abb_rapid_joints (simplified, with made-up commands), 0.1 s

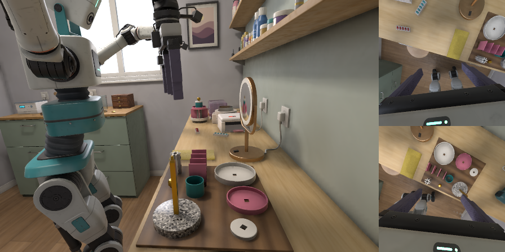R joints -6 121 17 112 -58 84 -145, 369 -373 315, 3 2 -100, -12 -99 -2, 128. L joints 124 6 -110 83 -54 81 -112, 441 -12 291, 0 0 -100, 0 -100 0, 128. Torso joints 374. Base. Camera 228 -921 361, 30 92 -25, 94 -33 -5
T_ROB_R: MoveAbsJ [-6.0,121.3,16.9,112.4,-57.7,84.2,-145.4], v10, fine, tool0;
T_ROB_R: g_MoveTo 128.0;
T_ROB_L: MoveAbsJ [123.8,6.5,-110.1,83.0,-54.3,80.9,-112.4], v10, fine, tool0;
T_ROB_L: g_MoveTo 128.0;
Set_torso [374.2];
Set_base [0.0,0.0,0.0];

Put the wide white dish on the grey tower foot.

T_ROB_R: MoveAbsJ [-1.1,119.5,12.0,112.3,-58.6,85.1,-144.1], v200, fine, tool0;
T_ROB_L: MoveAbsJ [123.8,6.4,-110.1,82.9,-54.3,80.9,-112.4], v10, fine, tool0;
Set_base [-0.3,0.0,0.0];
